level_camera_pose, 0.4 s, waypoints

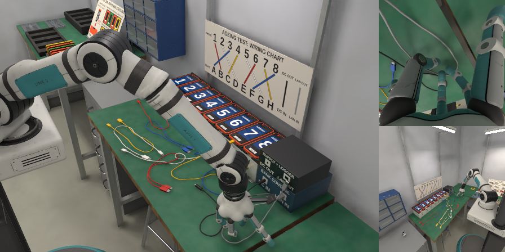R 134 824 672, 13 99 8, -83 15 -53, 18, tips 0 -17 145, 108 -35 133, 10 13 145, -10 14 145, -108 -35 133. Base. Camera 861, -1 57 82, 100 1 0
R533706418513599508417515447018t500500500i500500500m500500500r500500500l500500500 B500500500

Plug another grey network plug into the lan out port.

R531711416512599508416514448022t500498502i502500498m502502501r499502501l496499496
